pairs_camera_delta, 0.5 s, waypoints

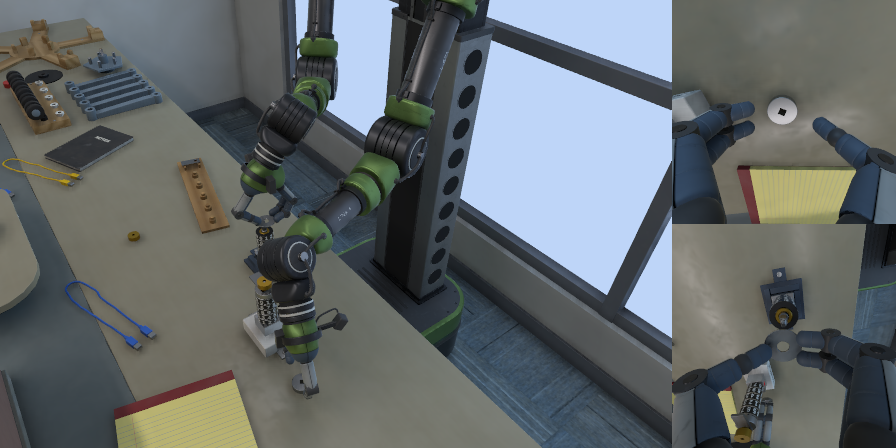R -147 -5 1127, -2 78 63, 85 -32 42, 23, tips 0 -21 129, 12 20 130, -12 20 130. L -61 273 958, -1 78 63, 32 60 -73, 61, tips 0 39 138, 12 -38 139, -12 -39 139. Base. Camera 848, 1 -78 -63

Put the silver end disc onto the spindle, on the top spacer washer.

R: position x=-8 y=-7 z=+15 rotation rx=-0.4 ry=-1.0 rz=+1.2 grip=-15 thumb thumb_x=+0 thumb_y=+4 thumb_z=-2 index index_x=+0 index_y=-3 index_z=-1 middle middle_x=+0 middle_y=-3 middle_z=-1 | L: position x=+0 y=+19 z=+18 rotation rx=+0.1 ry=+0.5 rz=+0.6 grip=-19 thumb thumb_x=+0 thumb_y=-10 thumb_z=-8 index index_x=+0 index_y=+10 index_z=-8 middle middle_x=+0 middle_y=+10 middle_z=-8 | base forward=+0 left=+0 turn_left=+0.0
